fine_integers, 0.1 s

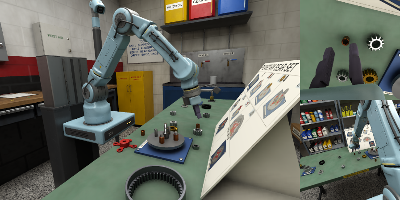R 621 2 65, 27 11 -96, 38 -93 0, 27. Camera 698 -627 256, -42 88 -20, 90 42 -3
62076,221,6498,-29944,-5866,-4392,2744

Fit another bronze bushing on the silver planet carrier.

62040,358,5798,-29930,-5908,-4425,2744
